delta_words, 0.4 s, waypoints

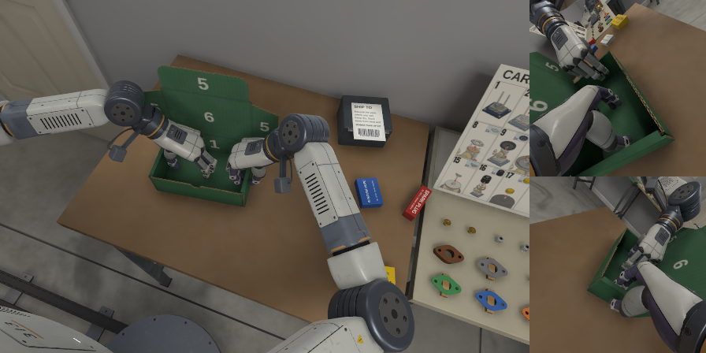R -33 673 371, -3 100 1, -98 -3 21, 10, tips 15 33 125, 23 57 125, 6 59 124, -10 42 59, -22 40 54. L -169 696 413, 2 100 1, -97 2 22, 63, tips 15 -7 124, 24 -84 126, 6 -85 125, -10 -41 65, -21 -39 58. Camera 1513, 1 87 49, 100 -1 0

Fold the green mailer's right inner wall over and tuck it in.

R up 3 away 2 tipaway 0 open 19t500489500i501514501m500513501r501498504l501499504 L left 2 down 12 away 1 tipaway 0 close 1t500499500i500500499m500499500r500501499l500500500
